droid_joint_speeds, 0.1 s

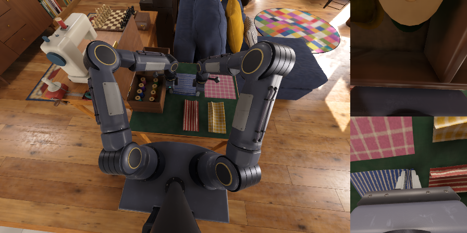R joints -16 52 -5 85 -20 50 -62, 531 -96 13, 0 0 -100, -100 1 0, 15. L joints 3 56 27 83 -50 61 -45, 533 83 13, 0 0 -100, 100 -1 0, 8. Torso joints 404. Base. Head 6 64. Camera 34 6 656, 43 4 -90, 10 -99 0

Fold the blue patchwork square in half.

[0.00, 0.00, 0.00, -0.01, 0.00, 0.00, 0.00, 0.90, 0.00, 0.01, 0.00, 0.00, -0.01, -0.01, 0.01, 0.94, 0.000, 0.000, 0.000, 0.00, 0.00, 0.00]
